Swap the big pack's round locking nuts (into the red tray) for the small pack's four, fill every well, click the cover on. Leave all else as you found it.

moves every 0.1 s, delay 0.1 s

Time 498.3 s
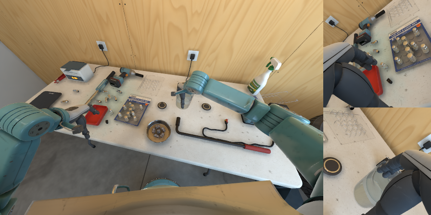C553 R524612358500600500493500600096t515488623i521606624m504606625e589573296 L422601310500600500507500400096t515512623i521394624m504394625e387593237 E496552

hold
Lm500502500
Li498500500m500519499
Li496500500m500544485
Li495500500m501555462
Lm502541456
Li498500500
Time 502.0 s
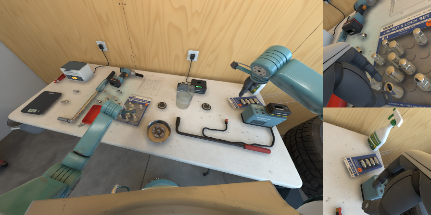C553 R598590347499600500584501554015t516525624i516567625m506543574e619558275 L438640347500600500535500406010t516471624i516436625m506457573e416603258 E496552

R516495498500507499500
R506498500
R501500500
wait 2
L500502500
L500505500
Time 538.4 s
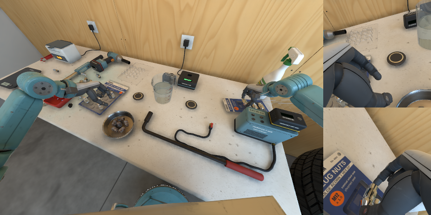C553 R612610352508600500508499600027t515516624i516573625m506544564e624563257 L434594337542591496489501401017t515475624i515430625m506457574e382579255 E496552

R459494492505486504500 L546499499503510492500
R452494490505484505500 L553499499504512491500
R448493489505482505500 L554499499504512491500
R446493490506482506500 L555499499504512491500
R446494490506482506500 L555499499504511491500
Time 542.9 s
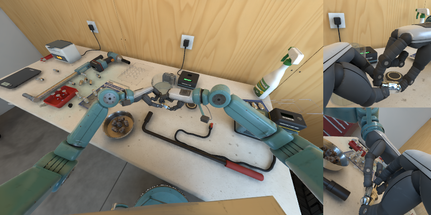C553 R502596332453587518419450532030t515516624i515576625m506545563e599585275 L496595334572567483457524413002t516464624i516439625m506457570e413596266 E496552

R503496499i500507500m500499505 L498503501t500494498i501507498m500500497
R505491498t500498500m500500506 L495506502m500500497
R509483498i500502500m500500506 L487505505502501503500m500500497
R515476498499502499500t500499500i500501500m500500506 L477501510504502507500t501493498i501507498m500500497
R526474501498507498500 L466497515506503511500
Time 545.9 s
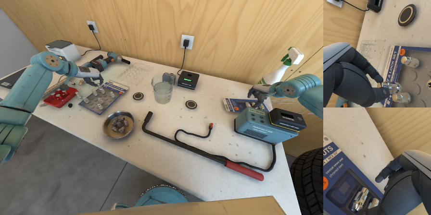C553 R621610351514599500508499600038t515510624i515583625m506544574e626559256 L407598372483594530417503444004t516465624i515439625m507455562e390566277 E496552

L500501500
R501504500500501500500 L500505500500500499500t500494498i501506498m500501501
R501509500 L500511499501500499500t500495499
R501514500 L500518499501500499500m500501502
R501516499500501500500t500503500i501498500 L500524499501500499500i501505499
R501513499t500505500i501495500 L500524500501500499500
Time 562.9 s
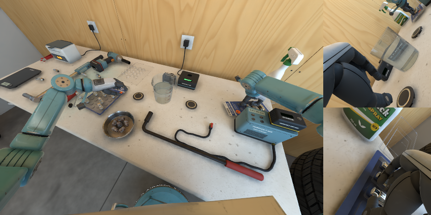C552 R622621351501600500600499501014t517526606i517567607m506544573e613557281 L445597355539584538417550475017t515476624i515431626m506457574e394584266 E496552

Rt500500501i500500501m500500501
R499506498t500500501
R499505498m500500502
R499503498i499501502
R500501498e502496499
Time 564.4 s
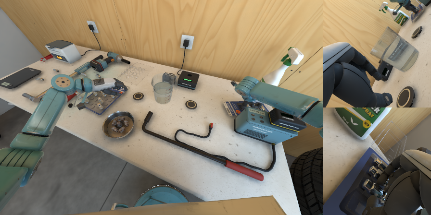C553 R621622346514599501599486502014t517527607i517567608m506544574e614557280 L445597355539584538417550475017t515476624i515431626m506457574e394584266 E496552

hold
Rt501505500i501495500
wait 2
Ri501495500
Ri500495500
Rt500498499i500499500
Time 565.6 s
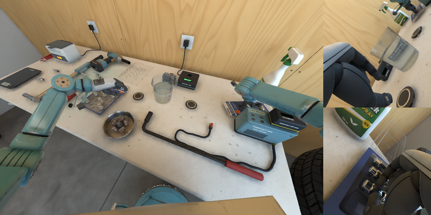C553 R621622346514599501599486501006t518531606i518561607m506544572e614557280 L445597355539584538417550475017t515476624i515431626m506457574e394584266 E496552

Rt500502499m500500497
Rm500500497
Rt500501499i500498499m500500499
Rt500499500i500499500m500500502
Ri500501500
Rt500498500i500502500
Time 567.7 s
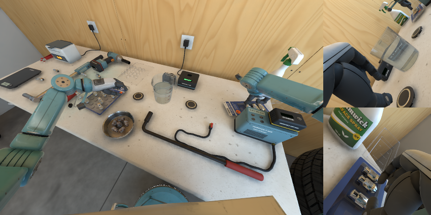C553 R621611346513599500599487502017t517525606i517570608m506544574e616553278 L445597355539584538417550475017t515476624i515431626m506457574e394584266 E496552

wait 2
Rt501499502i500501502
Rt501494509i498508510
Rt502481517i498522517
Rt499471515i499529513
Rt498470507i501523505
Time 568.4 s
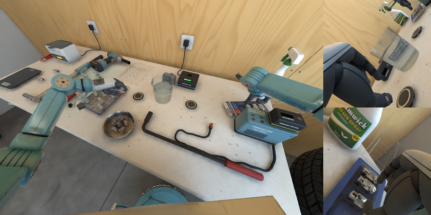C553 R621611346513599500599487502029t518518616i515580620m506544574e616553278 L445597355539584538417550475017t515476624i515431626m506457574e394584266 E496552

Rt499482501i501513499
Rt498493500i500506499
Rt499497499
hold
Rt500499500
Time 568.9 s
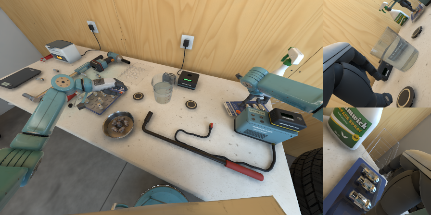C553 R621611346513599500599487502072t515488623i515606624m506544574e616553278 L445597355539584538417550475017t515476624i515431626m506457574e394584266 E496552

R500500500500497499500t500508502i500495502
R500500500499493499500t500514502i500489502
R500500500498488500500t500514501i500489501
R500500501498484501500i500488500
R500500500498481500500i500490500
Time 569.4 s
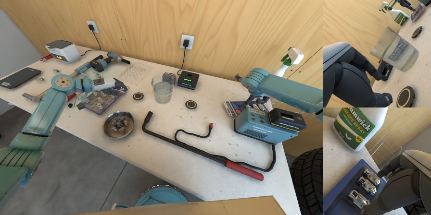C553 R621610346514599500598486515053t515500625i515594626m506544574e619552275 L445597355539584538417550475017t515476624i515431626m506457574e394584266 E496552

R500499500497480500500i500489500e511491486
R500499500497480500500t500501498i500495500
R500499501498481500500t500507499i500496500
R500500500498481500500t500502500i500497500
R500500500497481501500t500507500i501490499m500500498
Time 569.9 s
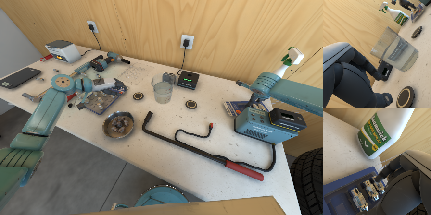C553 R621610346514599501586488550040t516508624i515583626m506544574e624548268 L445597355539584538417550475017t515476624i515431626m506457574e394584266 E496552

R500499500497480501500t500503500i500500499m500500501
R500499500498480500500t500505500i500498500m499500500
R500499500498481500500t499501500i499505501m500500501
R500499500498481501500
R500499500498481501500
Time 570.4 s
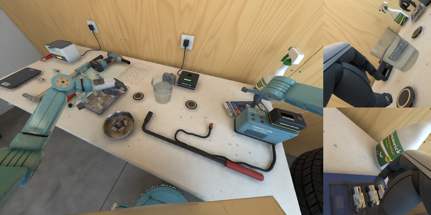C553 R621610346514599500565491575034t515512624i515579625m506544574e627546262 L445597355539584538417550475017t515476624i515431626m506457574e394584266 E496552

R500500500497480500500
R500500500497480500500
R500499500498481500500
R501499500498481500500
R501500500497481500500
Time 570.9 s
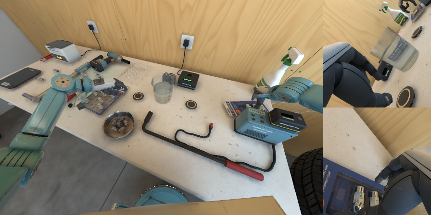C553 R621609346513599501530495595036t515512625i515581626m506544574e630543255 L445597355539584538417550475017t515476624i515431626m506457574e394584266 E496552

R500500500497481501500
R500501501498481501500
R500504500498485500500
R500508500499492500500
R500508500500497500500
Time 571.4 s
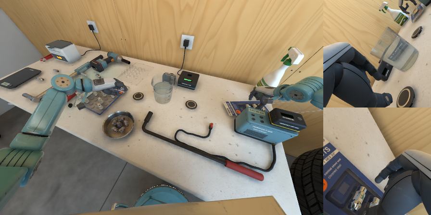C553 R621611347513599500499500600036t515512625i515581626m506544574e630542254 L445597355539584538417550475017t515476624i515431626m506457574e394584266 E496552

R500504500500499500500
hold
hold
R500500500
R500502500
R500506500499499500500
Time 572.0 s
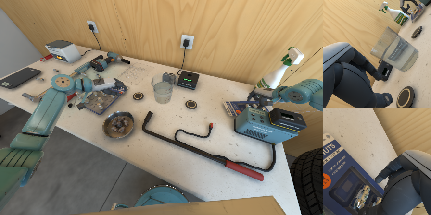C553 R621612347512599501498500600036t515512625i515581626m506544574e630543254 L445597355539584538417550475017t515476624i515431626m506457574e394584266 E496552

R500509501
R501512501
R501511500500499499500
R501508500
R500505500500500500500
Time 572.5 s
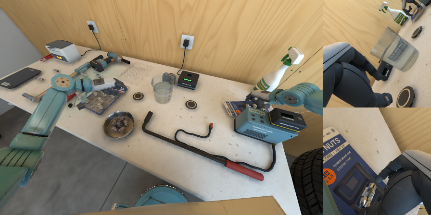C553 R621617347513599500496500600035t515512625i515581626m506544574e629544256 L445597355539584538417550475017t515476624i515431626m506457574e394584266 E496552

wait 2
Rt501503500i501498500
Rt501505500i501495500
hold
Rt500505500
Rt501505500i500495500
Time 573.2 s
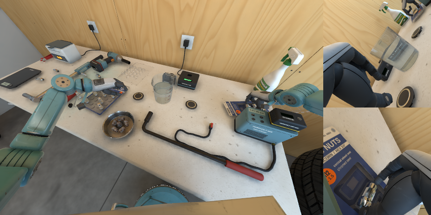C553 R621617347513599500496500600031t514514624i515577626m506544574e629544256 L445597355539584538417550475017t515476624i515431626m506457574e394584266 E496552

hold
Rt501505500i500499500
Rt501503500i500496499
Rt501506500i500493499m500500497
Rt501506499
Rm500500497
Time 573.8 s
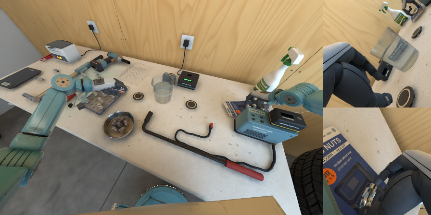C553 R621617347513599500496501600030t514514625i515574625m506544573e629544256 L445597355539584538417550475017t515476624i515431626m506457574e394584266 E496552

Rm500500497
Rm500500497
Rm500500497
hold
hold
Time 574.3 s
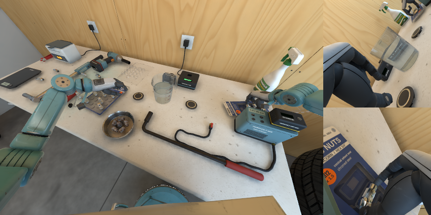C553 R621617347513599500496501600029t514515624i515574626m506544568e629545256 L445597355539584538417550475017t515476624i515431626m506457574e394584266 E496552

R501503499502501500500
R502504499504502500500
R501504499504502500500
hold
R501505500
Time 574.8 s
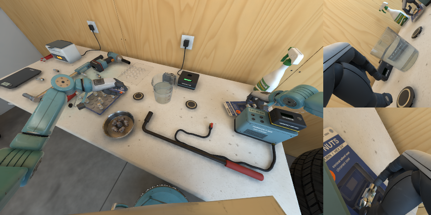C552 R621617347513599504498497600029t514514624i515573626m506544567e630544255 L445597355539584538417550475017t515476624i515431626m506457574e394584266 E496552

R501505500500500500500
hold
hold
R501503500499500500500t501505500i501496499m500500499
R501501501498499500500t500502500i500499500
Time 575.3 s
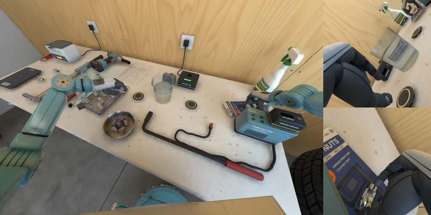C553 R621617347513599502498498600029t514514624i515573625m506544567e629544256 L445597355539584538417550475017t515476624i515431626m506457574e394584266 E496552

R501500502t500499500i500501500m500500501
R500500503t500498500m500500501
R500499503500500500500t500498500i500502500
R500500502t500497500i500503500
R500502501t500497500i500503500
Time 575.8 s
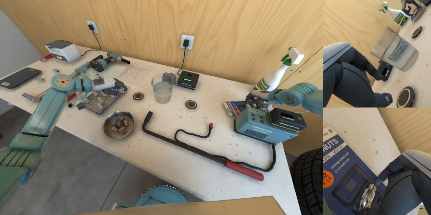C553 R621617348513599501497500600033t514511624i515576626m506544568e629545257 L445596355539584538417550475017t515476624i515431626m506457574e394584266 E496552

R500503500
R501503499t500499500i500502500
Ri500503500
hold
Rt501504500i500498500m500500507
R500502500t501506500i500497500
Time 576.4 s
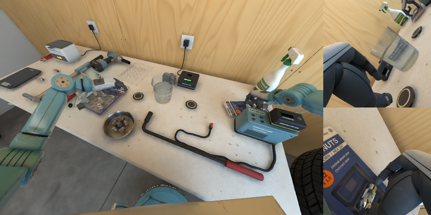C553 R621618348513599501498499600034t514511624i515576625m506544568e629545257 L445597355539584538417550475017t515476624i515431626m506457574e394584266 E496552

hold
Rt501503500m500500501
Rt501506500i501494499m500500497
hold
Rt501507500i501493499m500500497
Rm500500497
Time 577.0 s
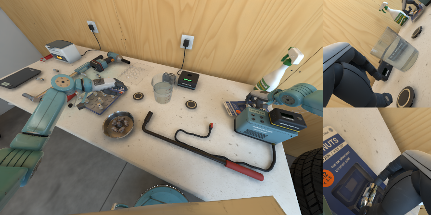C553 R621618348513599501498499600029t514515624i515574625m506543572e629545257 L445597355539584538417550475017t515476624i515431626m506457574e394584266 E496552

Rm500500497
Rt501507499m500500497
hold
Rm500500497
hold
Rt501509499i500492499m500501498
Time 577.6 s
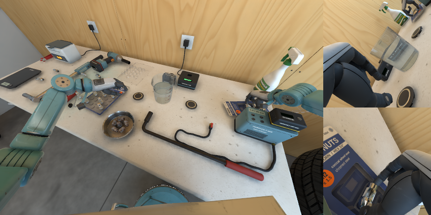C553 R621618348513599501498500600029t514515624i515574625m506544566e629545257 L445597355539584538417550475017t515476624i515431626m506457574e394584266 E496552

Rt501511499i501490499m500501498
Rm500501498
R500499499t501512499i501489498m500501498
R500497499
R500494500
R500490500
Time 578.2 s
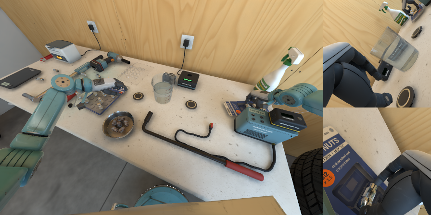C553 R621617348513599501497500600029t515515624i515573625m506545563e629545256 L445597355539584538417550475017t515476624i515431626m506457574e394584266 E496552

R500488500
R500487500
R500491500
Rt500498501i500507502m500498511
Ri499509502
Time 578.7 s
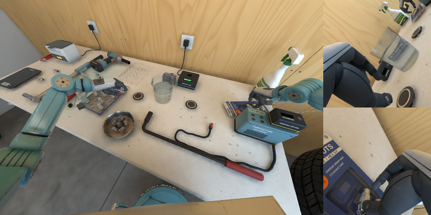C553 R621612348513599501498499600013t515526623i516563623m506545563e630543255 L445597355539584538417550475017t515476624i515431626m506457574e394584266 E496552

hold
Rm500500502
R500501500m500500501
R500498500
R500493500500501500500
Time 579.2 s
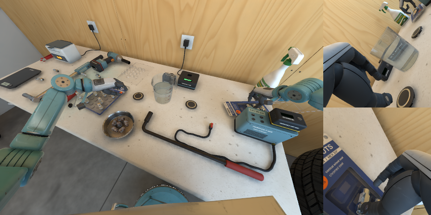C553 R621612348513599501497500600021t515521625i515572625m507543574e630543255 L445597355539584538417550475017t515476624i515431626m506457574e394584266 E496552

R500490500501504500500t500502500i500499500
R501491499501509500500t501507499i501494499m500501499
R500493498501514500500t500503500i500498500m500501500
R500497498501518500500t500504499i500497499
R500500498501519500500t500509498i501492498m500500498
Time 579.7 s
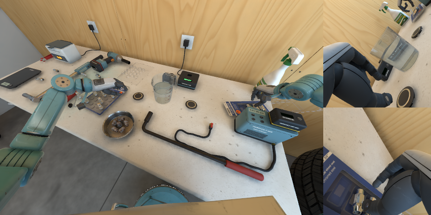C553 R622608347513599500517498598016t515526624i515569625m507544574e630543255 L445597355539584538417550475017t515476624i515431626m506457574e394584266 E496552

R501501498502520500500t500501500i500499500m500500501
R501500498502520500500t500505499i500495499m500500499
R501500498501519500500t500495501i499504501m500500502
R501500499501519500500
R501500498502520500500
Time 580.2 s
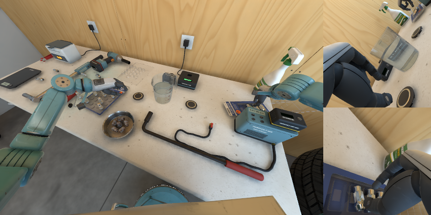C553 R622608346512599498551495586013t515528624i515567625m507544574e628545258 L445597355539584538417550475017t515476624i515431626m506457574e394584266 E496552

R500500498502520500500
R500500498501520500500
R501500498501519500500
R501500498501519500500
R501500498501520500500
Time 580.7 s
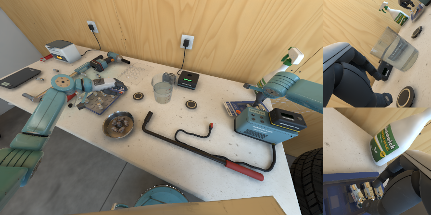C553 R622608345511599497577493564015t515526624i515568625m507544575e626547263 L445597355539584538417550475017t515476624i515431626m506457574e394584266 E496552

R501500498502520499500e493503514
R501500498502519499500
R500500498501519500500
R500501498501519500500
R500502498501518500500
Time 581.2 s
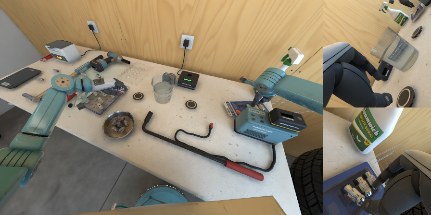C553 R623608344510599496594492532015t515526624i515568625m507544575e623550270 L445597355539584538417550475017t515476624i515431626m506457574e394584266 E496552

R501504498501515500500
R501505499501509500500
R500505500500505500500
hold
hold
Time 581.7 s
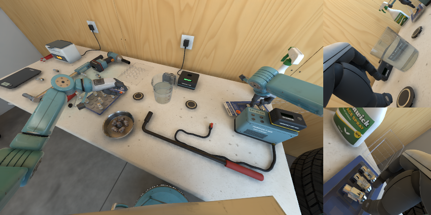C553 R623610343509600496599492512015t515526624i515568625m507544575e619552274 L445597355539584538417550475017t515476624i515431626m506457574e394584266 E496552

hold
R500502500500499496500t500501500
R499505500501498493500t500506499i501496499m500500499
R498509499501497491500t500501500i500499500
R498511499501496490500t500503500i500498500
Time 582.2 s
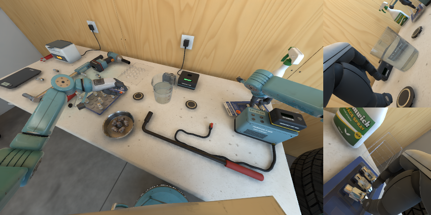C553 R623612343518598497597483515011t516529624i516566624m507544574e618554275 L445597355539584538417550475017t515476624i515431626m506457574e394584266 E496552

R498512500501497493500t501508498i501493499m500500497
R499511500501499496500t500498501i500500501m499500501
R500509500t499496501
R500506500t499496501i499501501m500500502
R500503500i500495500
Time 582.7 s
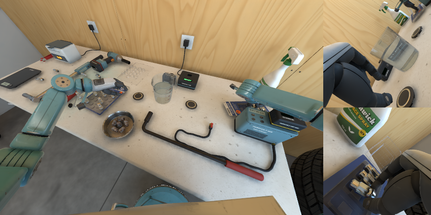C553 R623617343525597499595476517011t515529624i516566626m506544574e617557276 L445597355539584538417550475017t515476624i515431626m506457574e394584266 E496552

R501503500
Ri500494500
Ri500499499
Rt501506499i501493498m500500499
Rt501513497i502488496m500500497
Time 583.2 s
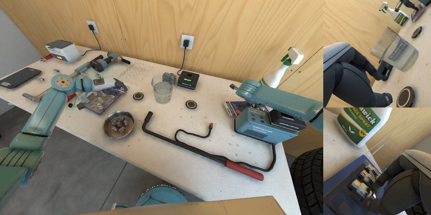C553 R623617343525597499596476517008t515529624i516561625m506544574e617557276 L445597355539584538417550475017t515476624i515431626m506457574e394584266 E496552

Rt501511497i501490497
Rt501505499i501496499m500500497
Rm500500497
Rm500500497
R501502500499500501500
R502503500499501506500
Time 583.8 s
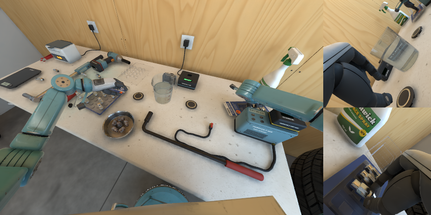C553 R623617343525597499596476517007t515530624i516560625m507544569e617557276 L445597355539584538417550475017t515476624i515431626m506457574e394584266 E496552

R503503500498502510500
R504503500498502513500m500500499
R504504500498502513500t500506498m500500498
R503503500499501508500t500506499i500495499m500500497
hold
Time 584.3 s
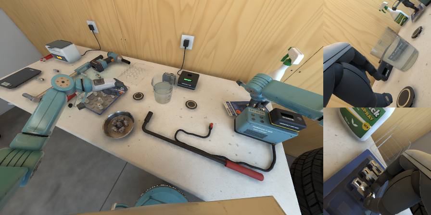C553 R624617343507600496599494514006t515530624i516559625m507544567e619555274 L445597355539584538417550475017t515476624i515431626m506457574e394584266 E496552

R500502499
hold
Rt501505499
Rt501506498
Rm500500501
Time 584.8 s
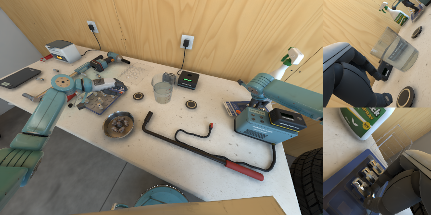C553 R623617343506600496599495514006t515531624i516559625m507544566e619555274 L445597355539584538417550475017t515476624i515431626m506457574e394584266 E496552

R501501500
R501499500i501495498m500500502
R500497500
R500493499e501494501
R500489500
